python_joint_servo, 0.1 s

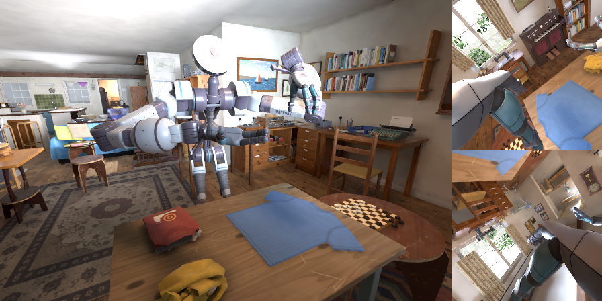R joints 84 52 -67 114 -20 -18 -19, 836 -101 1193, 95 4 30, 2 98 -20, 119, tips 21 -14 152, 30 130 154, 6 130 155. L joints 91 56 -35 126 66 -107 51, 622 262 1239, 0 0 -100, -100 0 0, 119, tips 22 14 152, 30 -130 154, 6 -130 154. Torso joints 472. Base. Camera 1388 -335 1308, -92 30 -27, 31 95 -2
right.servo_j([1.469, 0.911, -1.161, 1.984, -0.341, -0.310, -0.340])
right.gripper.move(0.119)
right.move_thumb(0.021, -0.014, 0.152)
right.move_index(0.030, 0.130, 0.154)
right.move_middle(0.006, 0.130, 0.155)
left.servo_j([1.592, 0.969, -0.610, 2.192, 1.149, -1.864, 0.892])
left.gripper.move(0.119)
left.move_thumb(0.022, 0.014, 0.152)
left.move_index(0.030, -0.130, 0.154)
left.move_middle(0.006, -0.130, 0.154)
torso.move(0.472)
base.move(0.000, 0.000, 0.000)

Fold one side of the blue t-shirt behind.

right.servo_j([1.470, 0.891, -1.185, 2.015, -0.188, -0.491, -0.085])
left.servo_j([1.593, 0.969, -0.610, 2.192, 1.149, -1.864, 0.892])
